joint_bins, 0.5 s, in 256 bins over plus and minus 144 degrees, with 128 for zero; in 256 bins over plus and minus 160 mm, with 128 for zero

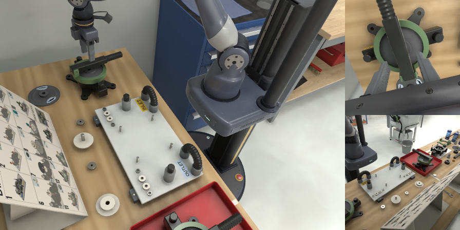R joints 35 44 69 0 67 -43, 495 -299 119, 0 1 -100, -15 99 1, 50. Torso joints 543. Base. Camera 709 546 740, -42 -53 -74, -86 50 13

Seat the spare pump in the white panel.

128 128 128 128 128 128 115 128 128 128 128
